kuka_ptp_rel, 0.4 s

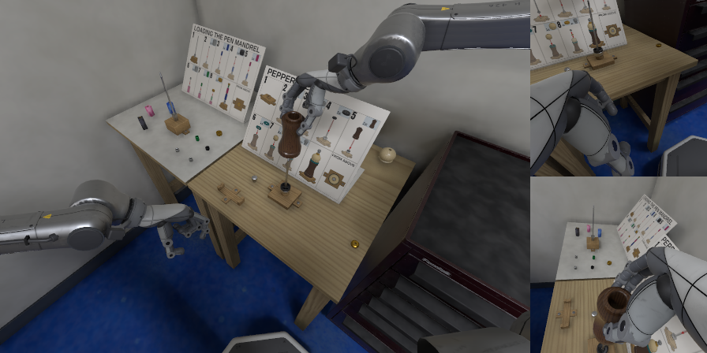R joints 94 75 -91 111 -86 35 -130, 571 -121 293, -11 39 -91, 96 29 0, 46, tips 13 18 134, 26 81 135, 7 80 135, -11 47 60. L joints 48 74 -78 136 77 -28 21, 400 144 63, -39 -28 -88, -59 81 0, 27, tips 15 -21 122, 17 -81 123, 7 -47 80, -11 -43 71. Torso joints 729. Base. Camera 132 -8 624, 64 -7 -76, -11 -99 0

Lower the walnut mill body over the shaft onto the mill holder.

R: PTP_REL {A1 -2.32, A2 -1.56, A3 -2.71, A4 0.09, A5 -5.23, A6 -3.94, A7 2.90}
R: GRIP(30.9)
L: PTP_REL {A1 0.01, A2 -0.04, A3 -0.01, A4 -0.05, A5 0.04, A6 0.00, A7 -0.04}
L: GRIP(27.5)
